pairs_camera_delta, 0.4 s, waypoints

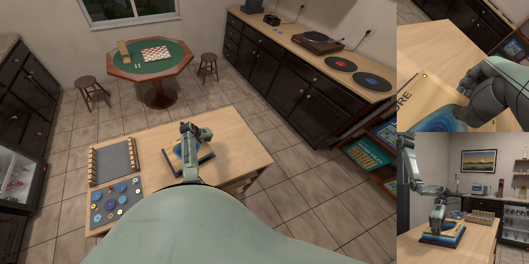R 35 58 1046, -1 59 81, 86 -41 31, 25, tips 19 35 148, 31 79 149, 9 79 149, -13 51 67. Base. Camera 954, 0 -59 -81

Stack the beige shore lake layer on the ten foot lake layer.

position x=+0 y=+2 z=+2 rotation rx=+0.6 ry=+0.5 rz=-0.4 grip=-15 thumb thumb_x=+4 thumb_y=+36 thumb_z=-15 index index_x=-2 index_y=-18 index_z=-6 middle middle_x=-2 middle_y=-16 middle_z=-7 ring ring_x=+0 ring_y=-1 ring_z=+1 | base forward=+0 left=+0 turn_left=+0.0
